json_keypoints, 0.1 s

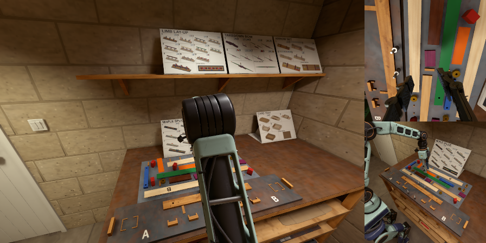R 543 -112 170, -1 -19 -98, 95 31 -7, 53. Base. Camera 11 113 646, 90 -21 -39, -23 -97 0
{"arm": {"points": [543.8, -89.1, 288.3, 507.6, -123.0, 173.0, 577.4, -100.4, 167.9]}, "base": [0.0, 0.0, 0.000]}

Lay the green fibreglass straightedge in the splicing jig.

{"arm": {"points": [584.7, -67.0, 270.6, 548.6, -98.3, 154.5, 621.3, -87.7, 152.3]}, "base": [-0.1, 0.1, 0.000]}
